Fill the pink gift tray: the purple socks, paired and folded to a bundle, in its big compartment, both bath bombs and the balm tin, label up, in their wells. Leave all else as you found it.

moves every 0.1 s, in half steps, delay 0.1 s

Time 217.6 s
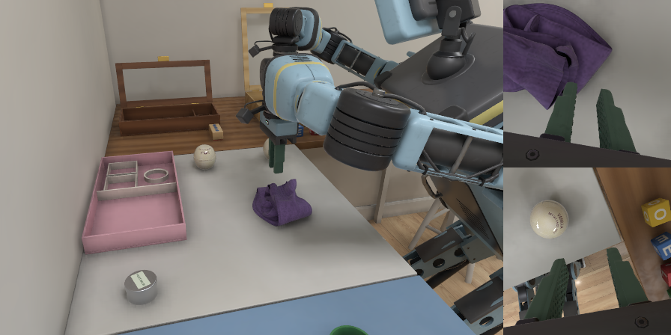C526 R520574511500600500496500600040e563543571 L512591443500600500468500595022e538541371

R500500500 L493492496500446500500
L495496496500440500500
L495498496500438500500e505486497
L495498496500438500500
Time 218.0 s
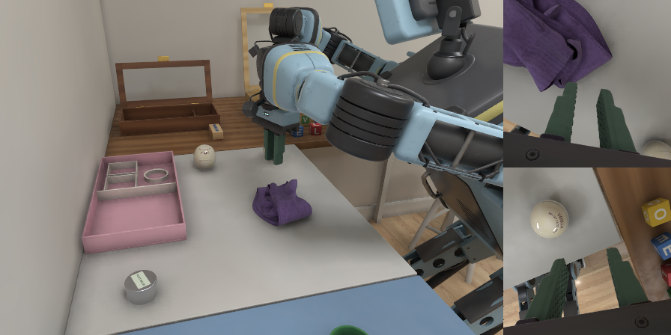C526 R520574511500600500496500600040e563543571 L510589443500600500433500574022e538539371

L495498496500438500500
L495500496500440500500
L497500497500440500500
L497500497500438500500
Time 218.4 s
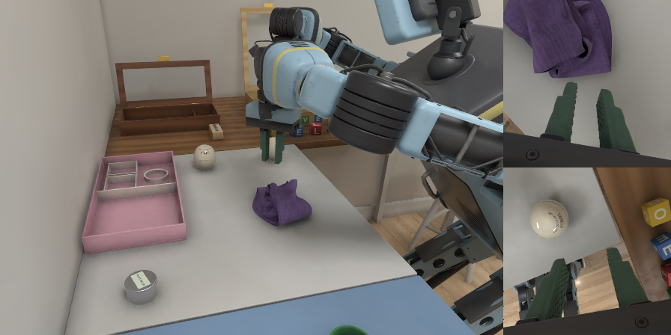C526 R521574511500600500496500600040e563543571 L509589442500600500407500536022e539537371

L495502496500440500500e504486501
L493502496500444500500
L497500497500456500500
L499500498500470500500
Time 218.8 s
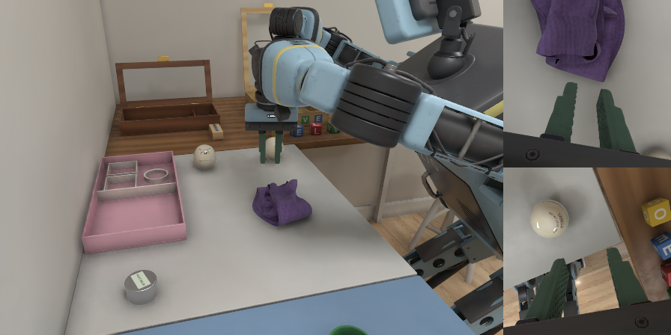C526 R521574511500600500496500600040e563543571 L508589441500600500400500493022e540535371

L498500499500486500500
hold
L500502500
hold
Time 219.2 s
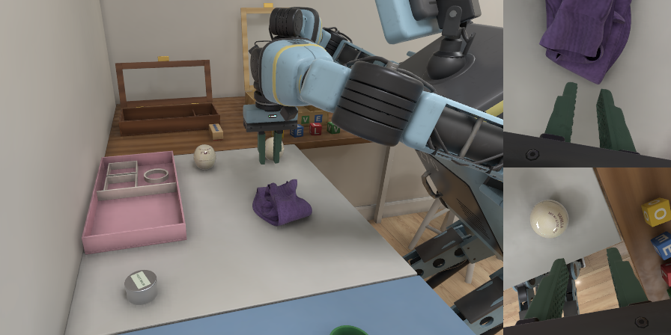C526 R521574511500600500496500600040e563543571 L508589441500600500401500483022e540534371

hold
hold
L503510488500500500540
L509520477500500500540
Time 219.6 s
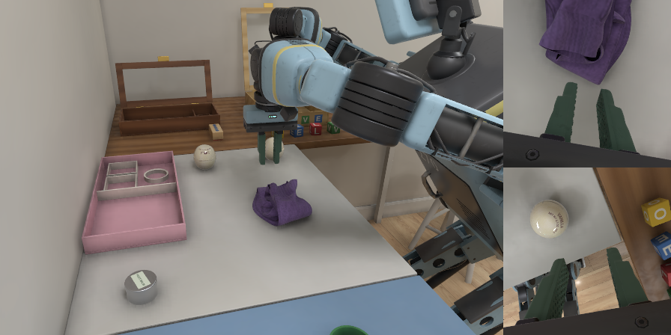C526 R521574511500600500496500600040e563543571 L508590441500600500401500483022e540535371

L508526471500500500540
L508528471500500500540
L510530472500500500540
L508532473499500502540
